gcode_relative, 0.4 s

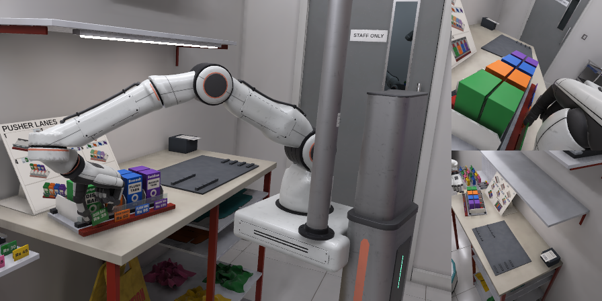R 482 420 62, 19 -18 -97, -3 -98 17, 30, tips 21 31 176, 21 101 178, 9 64 89, -14 61 80, -31 59 72. Base. Camera -496 1086 513, 61 -76 -22, -77 -63 5

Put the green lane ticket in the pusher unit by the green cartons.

G91 G1 X0.4 Y1.9 Z-9.2 A0.1 B-0.1 C0.0 S14.9
